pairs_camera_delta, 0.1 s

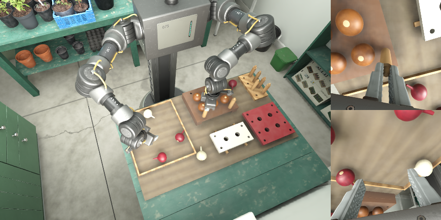R -80 119 999, 26 3 97, -86 -44 24, 68. L 218 -13 1036, 0 48 87, -15 86 -48, 10. Base. Camera 1068, 0 -48 -88

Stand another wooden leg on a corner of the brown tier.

R: position x=+1 y=+1 z=+0 rotation rx=+0.1 ry=+0.0 rz=+0.0 | L: position x=+0 y=+8 z=+14 rotation rx=+0.2 ry=+0.0 rz=+0.1 grip=-10 | base forward=+0 left=+0 turn_left=+0.0
